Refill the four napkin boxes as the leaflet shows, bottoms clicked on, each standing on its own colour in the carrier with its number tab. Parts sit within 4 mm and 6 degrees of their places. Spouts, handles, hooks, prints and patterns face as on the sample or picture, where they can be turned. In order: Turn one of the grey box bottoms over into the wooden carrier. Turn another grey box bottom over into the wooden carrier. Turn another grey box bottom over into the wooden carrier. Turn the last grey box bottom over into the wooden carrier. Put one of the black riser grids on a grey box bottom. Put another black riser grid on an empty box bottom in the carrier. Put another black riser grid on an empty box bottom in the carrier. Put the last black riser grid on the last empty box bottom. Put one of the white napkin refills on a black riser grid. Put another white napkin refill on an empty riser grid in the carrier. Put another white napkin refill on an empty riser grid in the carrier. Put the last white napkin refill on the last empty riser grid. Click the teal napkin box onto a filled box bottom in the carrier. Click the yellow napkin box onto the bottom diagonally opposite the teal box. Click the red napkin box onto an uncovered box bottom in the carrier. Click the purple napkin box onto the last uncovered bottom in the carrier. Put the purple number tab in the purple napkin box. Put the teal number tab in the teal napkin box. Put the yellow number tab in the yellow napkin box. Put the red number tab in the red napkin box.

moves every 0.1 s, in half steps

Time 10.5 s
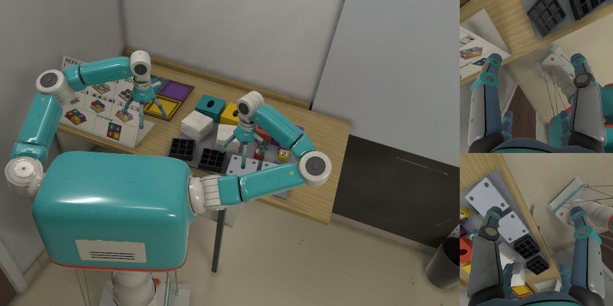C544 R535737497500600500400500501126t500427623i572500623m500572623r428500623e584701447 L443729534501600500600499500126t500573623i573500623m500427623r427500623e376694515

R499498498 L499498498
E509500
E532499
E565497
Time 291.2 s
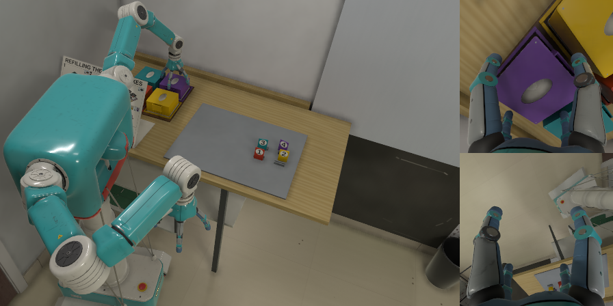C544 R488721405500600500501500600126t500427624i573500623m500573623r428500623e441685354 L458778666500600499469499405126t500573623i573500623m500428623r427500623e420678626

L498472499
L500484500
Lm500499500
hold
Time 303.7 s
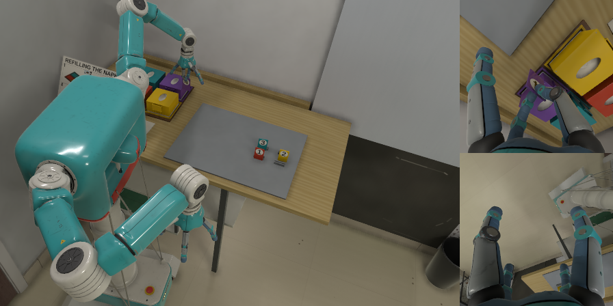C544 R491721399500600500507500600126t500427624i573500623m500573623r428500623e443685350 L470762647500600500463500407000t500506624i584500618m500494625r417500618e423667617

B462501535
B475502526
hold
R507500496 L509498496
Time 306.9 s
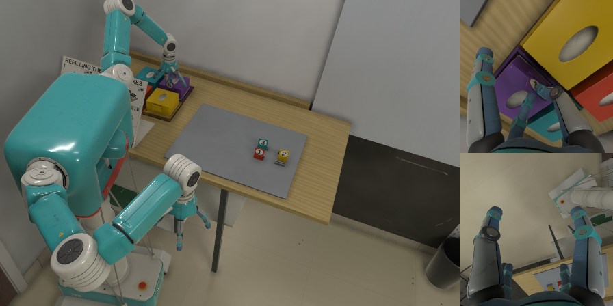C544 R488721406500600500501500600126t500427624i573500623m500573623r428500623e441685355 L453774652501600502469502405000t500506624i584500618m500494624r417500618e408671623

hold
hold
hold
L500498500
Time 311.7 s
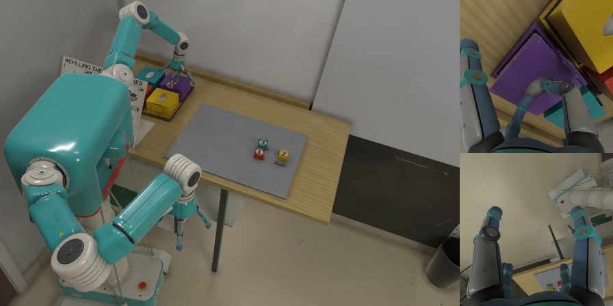C544 R488721406500600500501500600126t500427624i573500623m500573623r428500623e441685355 L460776666490599504469501405022t500518623i596500609m500482623r405500610e421680627

L504442493495490486500
L515442483496480484500t500500499
L532458467497464489500t500500499
L544478454497448495500
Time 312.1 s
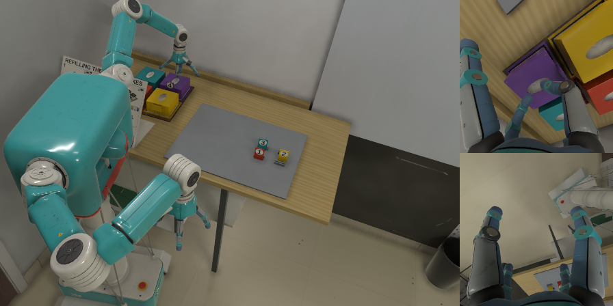C544 R488721406500600500501500600126t500427624i573500623m500573623r428500623e441685355 L465766661499600500490500400022t500518623i596500609m500482623r405500610e415674625

L552492446499440498500
L558498441501436498500
L556500441500434500500
L555500443500434500500
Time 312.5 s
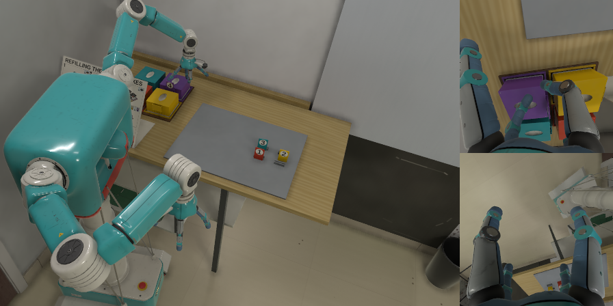C544 R488721406500600500501500600126t500427624i573500623m500573623r428500623e441685355 L478765648500600500538500407022t500518623i596500609m500482623r405500610e419675626

L555500443502436501500
L555498443502436501500
L556498441500434500500
L558498441500434500500
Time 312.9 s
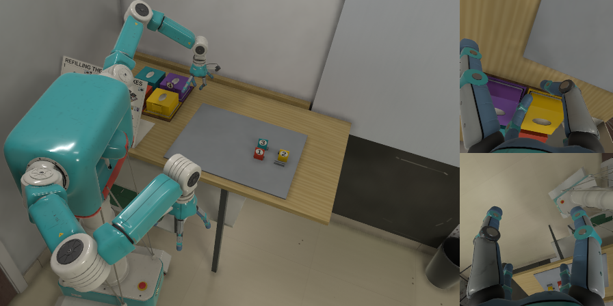C544 R488721406500600500501500600126t500427624i573500623m500573623r428500623e441685355 L490766635499600500577501436022t500518623i596500609m500482623r405500610e425679627

L558500441500434500500
L555500443501434498500
L555498443501434498500
L556498441500434500500
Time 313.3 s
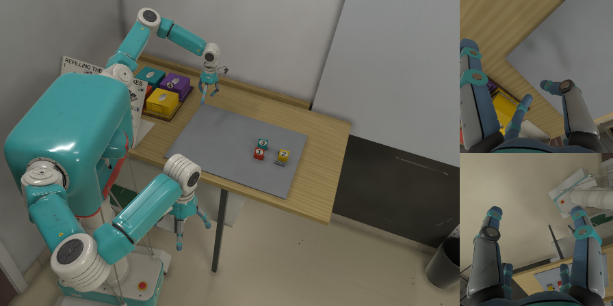C544 R488721406500600500501500600126t500427624i573500623m500573623r428500623e441685355 L503766622500600500598500481022t500518623i596500609m500482623r405500610e434687628

L558498441500434500500e554532492
L558498441502434501500
L556498441502436501500
L555500443500436500500
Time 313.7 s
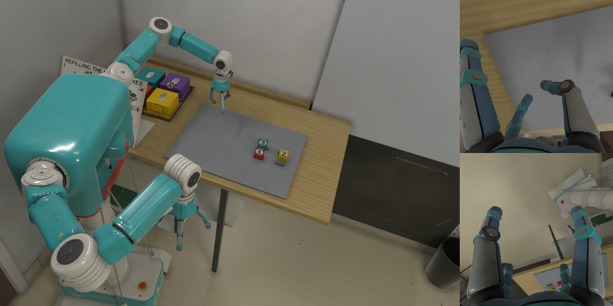C544 R488721406500600500501500600126t500427624i573500623m500573623r428500623e441685355 L516766609499600500595501530022t500518623i596500609m500482623r405500610e447694625

L555498443501434498500
L555498443501434498500
L556498441500434500500
L556498441500436500500
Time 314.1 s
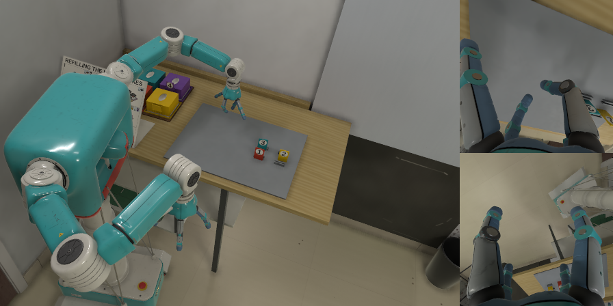C544 R488721406500600500501500600126t500427624i573500623m500573623r428500623e441685355 L529767596499600499569501572022t500518623i596500609m500482623r405500610e460701619

L555500443502436499500
L555500443502434499500
L553498444500438500500
L547498449500444500500
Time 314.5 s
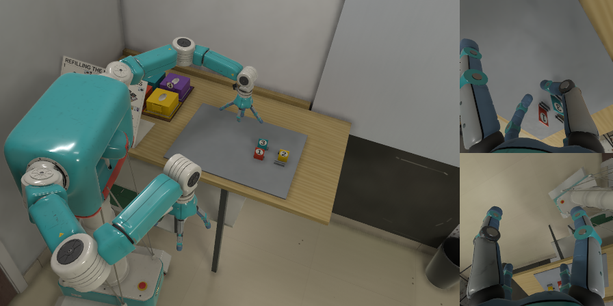C544 R488721406500600500501500600126t500427624i573500623m500573623r428500623e441685355 L541767583499600500529501596022t500518623i596500609m500482623r405500610e472705609

L535498462501456498500
L523498475501472498500
L509498488500486500500
hold
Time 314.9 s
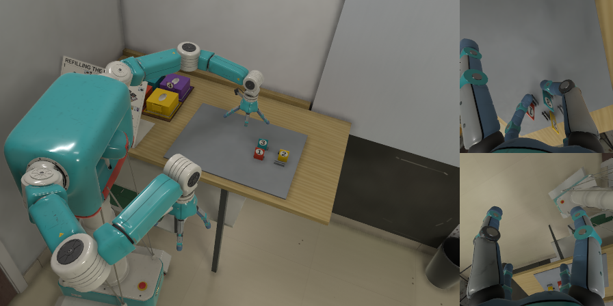C544 R488721406500600500501500600126t500427624i573500623m500573623r428500623e441685355 L546767578499600500510500599022t500518623i596500609m500482623r405500610e478707602

hold
L498496501
hold
L498496501
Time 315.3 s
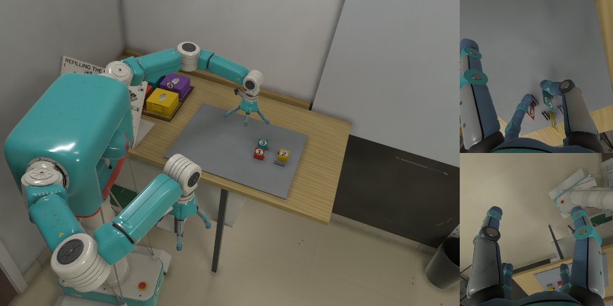C544 R488721406500600500501500600126t500427624i573500623m500573623r428500623e441685355 L546767578499600500510500599022t500518623i596500609m500482623r405500610e478707602

L498496501
L498496501
hold
hold
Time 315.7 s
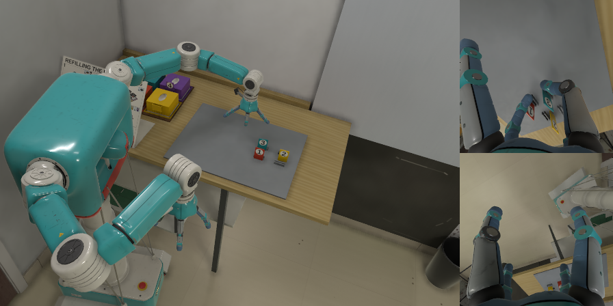C544 R488721406500600500501500600126t500427624i573500623m500573623r428500623e441685355 L546767579499600500510500599022t500518623i596500609m500482623r405500610e478707603

B504500497
B516500489
B529499479
L507502496 B534499474
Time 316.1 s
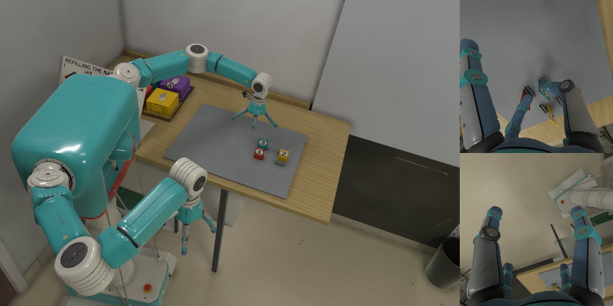C544 R494721401500600500505500600126t500427624i573500623m500573623r428500623e445685353 L558767571500600500514500599022t500518623i596500609m500482623r405500610e488707599

B529500477
B516499488
hold
hold
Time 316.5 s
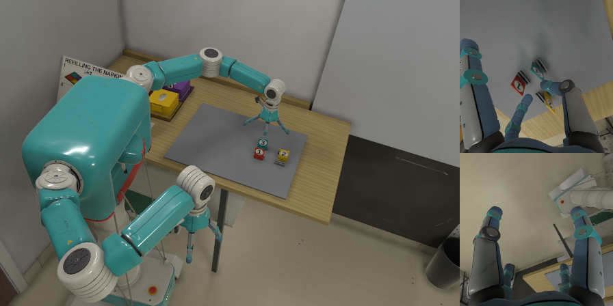C544 R496721398500600500508500600126t500427624i573500623m500573623r428500623e446685350 L566766565500600500518500598022t500518623i596500609m500482623r405500610e501707594

hold
hold
hold
hold
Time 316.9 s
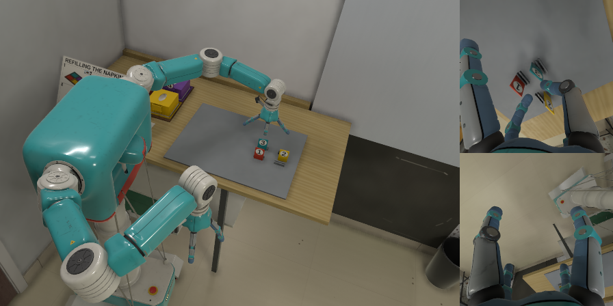C544 R497721398500600500508500600126t500427624i573500623m500573623r428500623e447685350 L566767566499600500517500599022t500518623i596500609m500482623r405500610e501707594

hold
hold
hold
L500508502t500501500m500499500 B500500500
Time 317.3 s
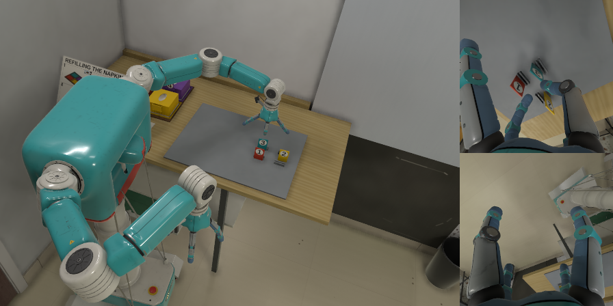C544 R497721398500600500508500600126t500427624i573500623m500573623r428500623e447685350 L566767566499600500517500599022t500518623i596500609m500482623r405500610e500707594

L500520502500498498500
L500538502
L502552502498498500500
L500550502
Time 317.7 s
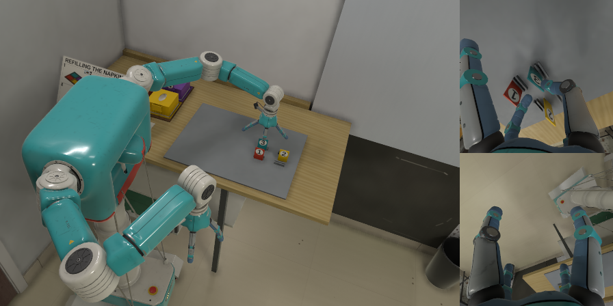C544 R497721398500600500508500600126t500427624i573500623m500573623r428500623e447685350 L567777566500600499516501599024t500519623i596500609m500481623r405500610e501711594

L498540500
L498526500
L498514500
L500504500
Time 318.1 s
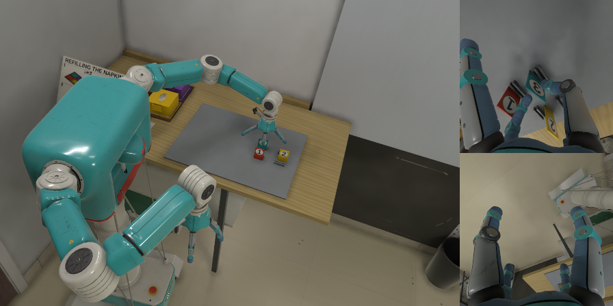C544 R497721398500600500508500600126t500427624i573500623m500573623r428500623e447685350 L567782566500600499516501599024t500519623i596500609m500481623r405500610e501714593

hold
hold
hold
hold
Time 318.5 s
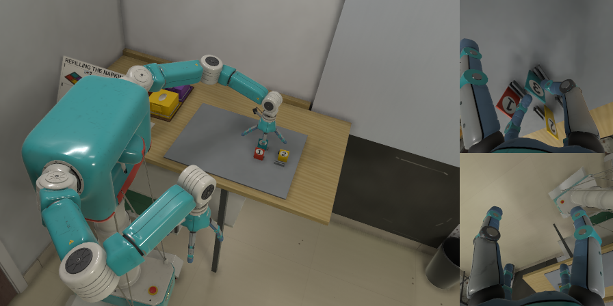C544 R497721398500600500508500600126t500427624i573500623m500573623r428500623e447685350 L567783566500600499516501599024t500519623i596500609m500481623r405500610e501714593

hold
L498496498
hold
hold
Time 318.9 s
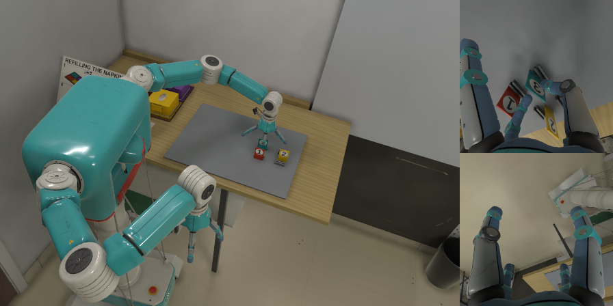C544 R497721398500600500508500600126t500427624i573500623m500573623r428500623e447685350 L567782566500600499516501599024t500519623i596500609m500481623r405500610e501714593

hold
Lt500496500m500505500
hold
Lt500496500m500505500
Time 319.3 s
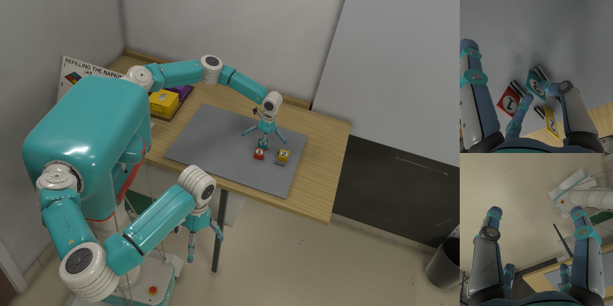C544 R497721398500600500508500600126t500427624i573500623m500573623r428500623e447685350 L567782566500600499516501599017t500515623i596500609m500485623r405500610e501714592

Lt500496500m500505500
Lt500496500m500505500
Lt500496500m500505500
Lt500496500m500506500
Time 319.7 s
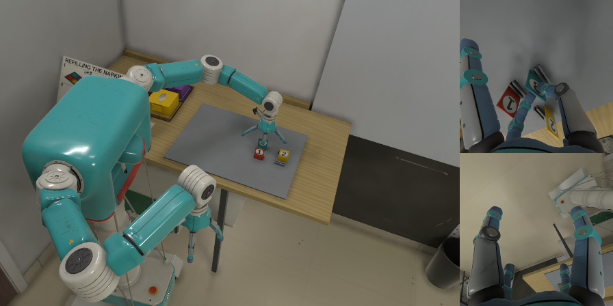C544 R497721398500600500508500600126t500427624i573500623m500573623r428500623e447685350 L567782566500600499516501599008t500511623i596500609m500490624r405500610e501714592

Lt500496500m500506500
Lt500495500m500506499
Lt500495500m500505499
L498492502t500498498m500505497r499500499
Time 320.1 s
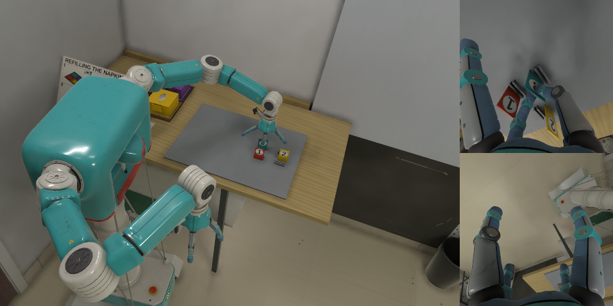C544 R497721398500600500508500600126t500427624i573500623m500573623r428500623e447685350 L567782566500600499516501599001t500507624i596500609m500493624r405500610e501714592

L498482502t500496497i496500503m500509495r501500501
L500460500i495500504r503500503
L498434500t500494497i495500504m500509496r504500503
L498414502i495500504r504500503
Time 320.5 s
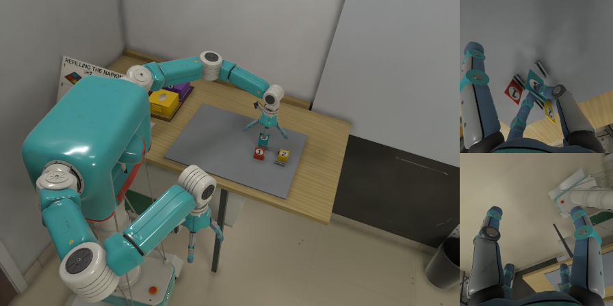C544 R497721398500600500508500600126t500427624i573500623m500573623r428500623e447685350 L567772566500600499516501599000t500508623i591500612m500494624r409500613e501710594

L495402503i495500504m500508496r504500503
L485410515i495500504r505500503
L467432530502502500500i494500504r505500503
L449458549500506500500
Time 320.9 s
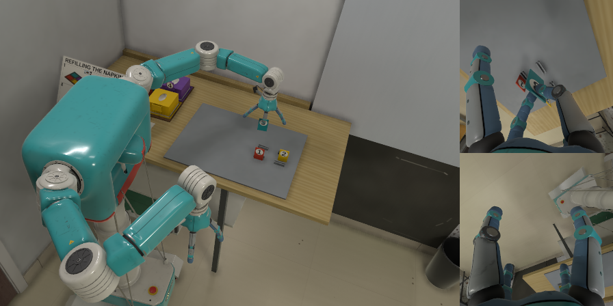C544 R497721398500600500508500600126t500427624i573500623m500573623r428500623e447685350 L562755570500600500517500599000t500508623i585500617m500494624r414500616e497702599

L432480566500508500500r504500502
L424494574500508500500
L421496576500510502500
L421498576500510502500
